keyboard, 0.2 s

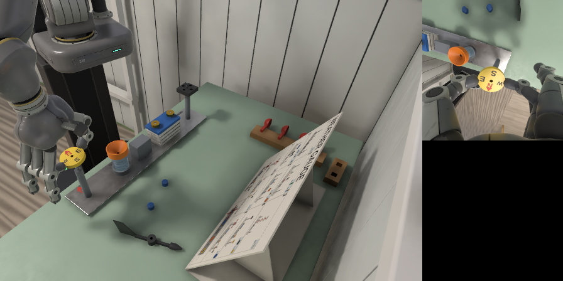R -306 501 471, 7 98 17, -38 18 -91, 49, tips 0 -40 164, 30 94 176, 0 32 160, -30 95 176. Base. Camera 665, 3 68 74, 100 -4 0

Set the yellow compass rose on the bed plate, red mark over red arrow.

> d1 w1 k4 j2 x15
